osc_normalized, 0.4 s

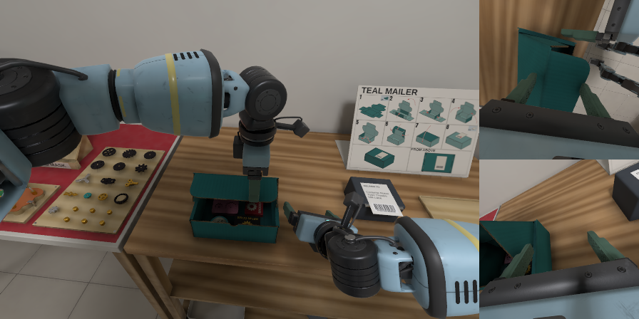R 534 -125 909, 85 13 -51, 2 -98 -21, 100. L 529 12 1006, 1 0 -100, -100 -3 -1, 80. Base. Head 6 40. Camera 178 9 1364, 76 8 -64, 11 -99 0

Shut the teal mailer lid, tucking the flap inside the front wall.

[0.021, -0.003, -0.006, 0.027, 0.033, 0.012, -0.82, 0.000, 0.000, 0.000, 0.000, 0.000, 0.000, -0.46, 0.000, 0.000, 0.000, 0.000, 0.000]
